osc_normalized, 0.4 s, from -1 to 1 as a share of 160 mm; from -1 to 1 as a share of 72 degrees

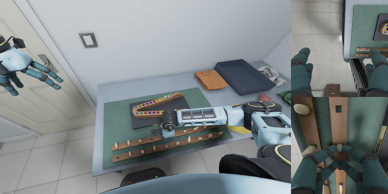R 320 -183 48, 0 -7 -100, 100 -2 0, 7, tips 19 -11 131, 19 12 131, -19 6 131, -19 -7 131. L 469 301 430, 0 0 -100, 0 -100 0, 112, tips 19 66 131, 19 -66 131, -19 -66 131, -19 66 131. Base. Head -12 52. Camera 127 -15 710, 60 -13 -79, -21 -98 0

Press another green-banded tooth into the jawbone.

[0.007, -0.004, 0.122, 0.000, 0.001, -0.017, 1.00, 0.000, 0.036, -0.012, 0.000, -0.058, -0.026, 0.000, -0.056, -0.031, 0.000, 0.055, -0.027, 0.000, 0.000, 0.000, 0.000, 0.000, 0.000, -1.00, 0.000, 0.000, 0.000, 0.000, 0.000, 0.000, 0.000, 0.000, 0.000, 0.000, 0.000, 0.000, 0.000, 0.000, 0.000, 0.000, 0.000]
